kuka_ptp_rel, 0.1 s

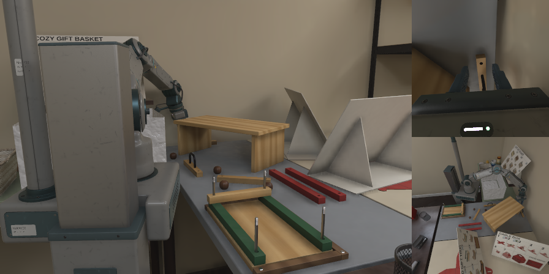R joints -11 61 -32 64 23 51 57, 751 -98 62, 15 -19 -97, 95 29 9, 45. Torso joints 604. Base. Camera -739 -210 350, 98 0 -20, 0 -100 -2

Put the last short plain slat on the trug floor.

PTP_REL {A1 -0.04, A2 0.06, A3 -0.03, A4 -0.08, A5 -0.02, A6 0.05, A7 0.07}
